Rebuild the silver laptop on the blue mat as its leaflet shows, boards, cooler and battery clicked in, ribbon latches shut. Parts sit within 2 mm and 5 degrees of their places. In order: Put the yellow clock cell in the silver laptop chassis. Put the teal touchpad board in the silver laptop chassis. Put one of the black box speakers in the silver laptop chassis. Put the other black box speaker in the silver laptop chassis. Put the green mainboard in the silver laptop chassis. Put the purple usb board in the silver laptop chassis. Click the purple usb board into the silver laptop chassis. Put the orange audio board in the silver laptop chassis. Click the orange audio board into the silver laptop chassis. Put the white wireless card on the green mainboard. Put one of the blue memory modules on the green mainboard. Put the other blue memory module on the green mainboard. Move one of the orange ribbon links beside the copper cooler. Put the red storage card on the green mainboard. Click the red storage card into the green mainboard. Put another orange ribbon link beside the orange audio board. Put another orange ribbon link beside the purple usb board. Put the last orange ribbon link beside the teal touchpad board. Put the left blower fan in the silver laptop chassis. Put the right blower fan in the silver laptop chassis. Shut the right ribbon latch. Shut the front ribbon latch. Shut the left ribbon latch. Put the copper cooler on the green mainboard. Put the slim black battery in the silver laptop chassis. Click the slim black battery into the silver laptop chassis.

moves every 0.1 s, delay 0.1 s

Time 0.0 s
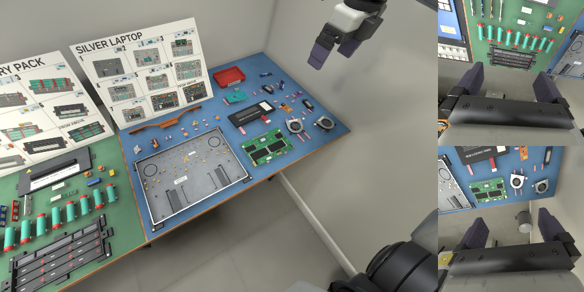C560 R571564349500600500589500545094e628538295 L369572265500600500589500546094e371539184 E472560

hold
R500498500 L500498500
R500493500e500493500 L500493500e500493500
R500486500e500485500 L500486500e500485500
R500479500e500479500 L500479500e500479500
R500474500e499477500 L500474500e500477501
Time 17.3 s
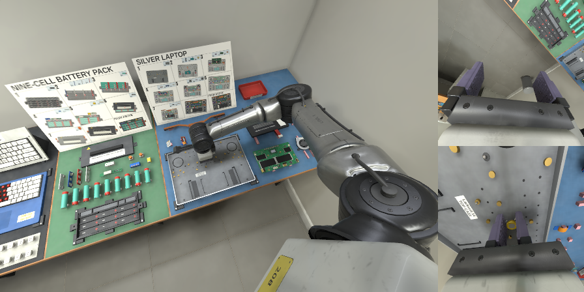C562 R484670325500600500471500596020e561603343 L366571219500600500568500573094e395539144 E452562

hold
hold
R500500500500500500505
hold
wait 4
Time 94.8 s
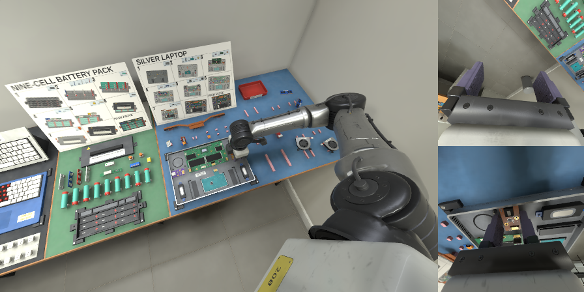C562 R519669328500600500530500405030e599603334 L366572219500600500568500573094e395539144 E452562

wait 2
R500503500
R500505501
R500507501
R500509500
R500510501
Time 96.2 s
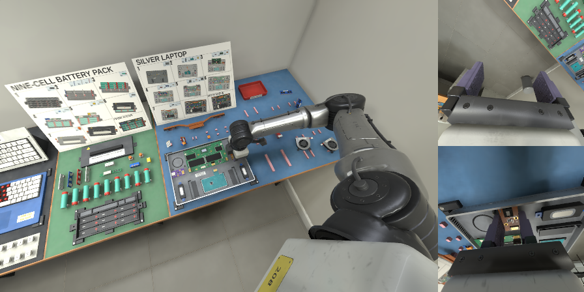C562 R519670327500600500530500405029e598603334 L366572219500600500568500573094e395539144 E452562

R500500501501500500510
R500500501501500500504
hold
hold
hold
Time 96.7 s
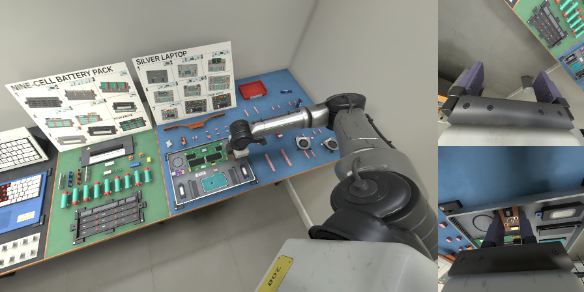C562 R519670328500600500530500404033e599603334 L366571219500600500568500573094e395539144 E452562

hold
hold
R500489500
R498477500500499500500
R491470502499491502500
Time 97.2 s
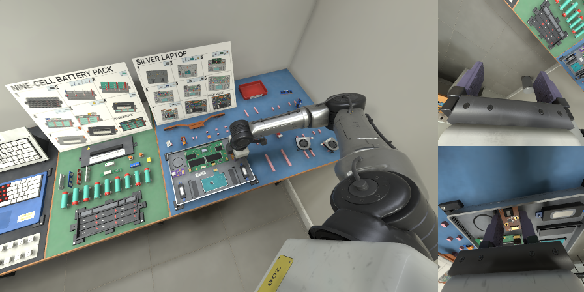C562 R519668328500600501530501405033e599603334 L366571219500600500568500573094e395539144 E452562

R482471503499480503507
R473477505498470505500
R467484505497464505500
R465489505495461505500
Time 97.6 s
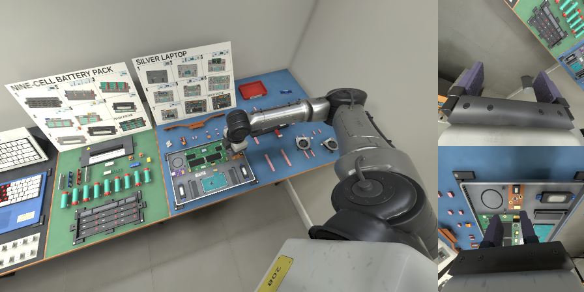C562 R513657329496600499552501415035e596601336 L366572219500600500568500573094e395539144 E452562

R465490505495460505500
R465490505494460504500
R466490505494460503500
R466490505494459502500
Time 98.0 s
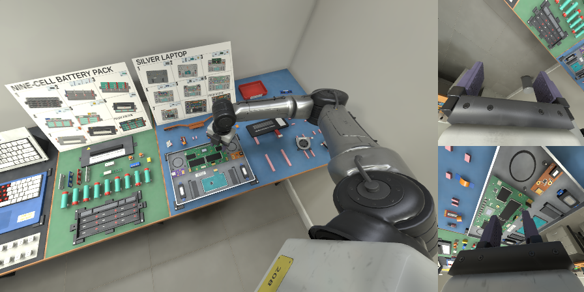C562 R499652331493599488590501456040e584604339 L366572219500600500568500573094e395539144 E452562

R467490505494459501500
R467491506493460500500
R467492506493460499500
R468493506493460499500
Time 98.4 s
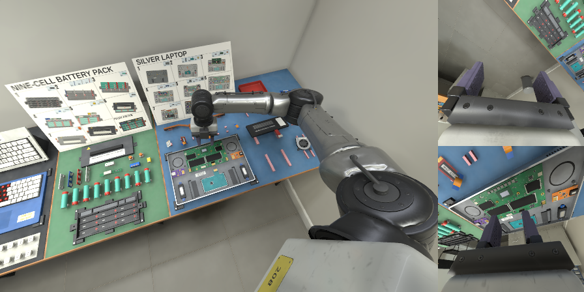C562 R485648334502597476599501512040e566605341 L366572219500600500568500573094e395539144 E452562

R468493506494460498500
R469494506495460497500e446481500
R468494506495460496500e444469500
R468494509496460495500e443462497
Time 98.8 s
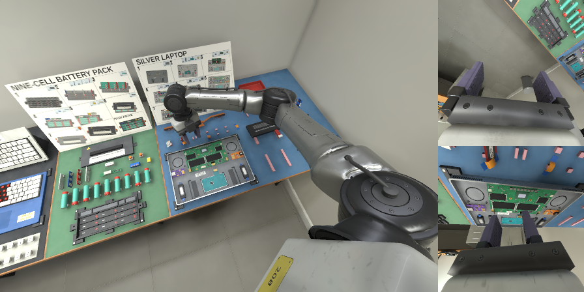C562 R472646336520594473577502564040e544602341 L366572219500600500568500573094e395539144 E452562

R468495509497460494500e442465490
R468495509498460494500e443473483
R468495509498460494500e447482477
R470496509499462494500e452487475
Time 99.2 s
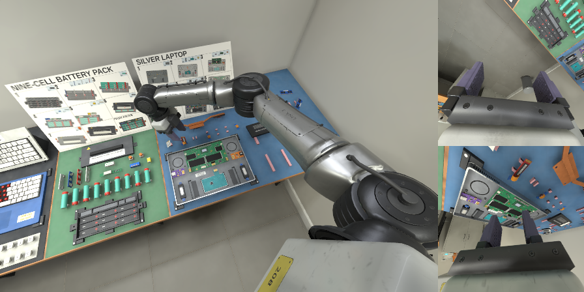C562 R459643340540591485531502595040e521589338 L366571219500600500568500573094e395539144 E452562

R472498508500466494500
R476499507501471495500
R481499506501476496500
R486500505501483498500
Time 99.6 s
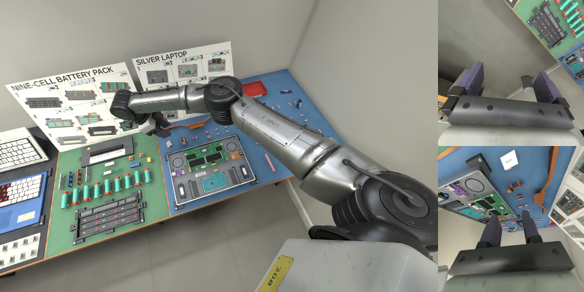C562 R447642344550587506483503599040e503584328 L366572219500600500568500573094e395539144 E452562

R491500503501489499500
R495500501501494499500
hold
hold
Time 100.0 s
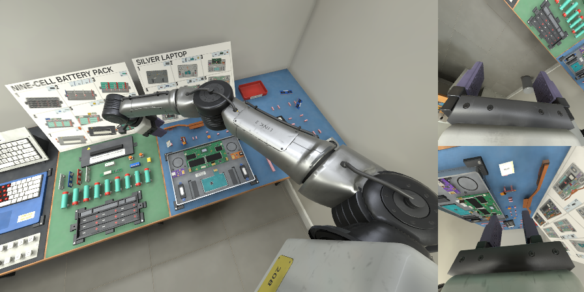C562 R443642345550585516466502594040e498584324 L366572219500600500568500573094e395539144 E452562

hold
hold
R500505500e500503501 L500505500e500505500
R500512500e500511501 L500512500e500513500
R500521500e500520500 L500521500e500521500
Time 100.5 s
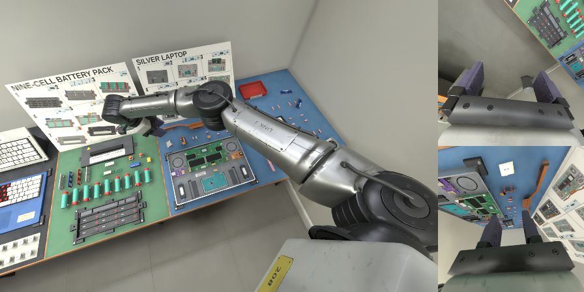C562 R443642345550585517465502594040e498584324 L366572219500600500568500573094e395539144 E452562

R500526500e500525499 L500526500e500524500
R500530500e500528499 L500530500e499527499
R500527500e500526499 L500527500e499526499
R500523500e500523500 L500523500e500523499
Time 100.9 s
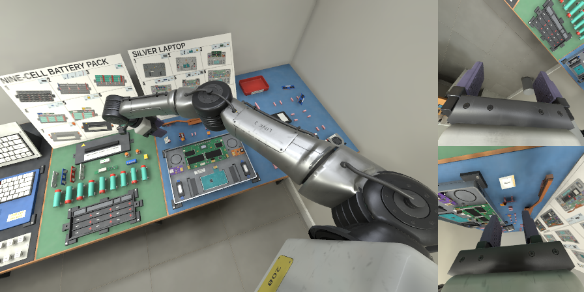C562 R443643346550585517465502594040e498584323 L366573219500600500568500573094e395539144 E452562

R500520500e501521501 L500520500e500521500
R500518500e501519502 L500517500e501520500
R500511500e501513502 L500511500e500514501
hold
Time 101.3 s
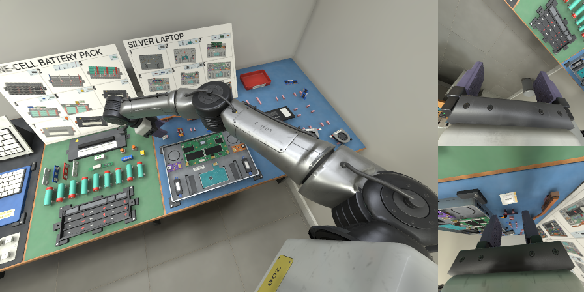C562 R443642345550585516465502594040e498584323 L366572219500600500568500573094e395539143 E452562

hold
hold
hold
R500501499
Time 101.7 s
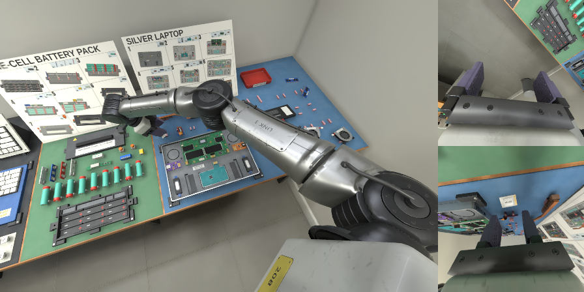C562 R443641346550585517465502594040e498583324 L366571219500600500568500573094e395539144 E452562

R495504499499500501500
R491508499498499502500 L500500500
R494509499
R501509501
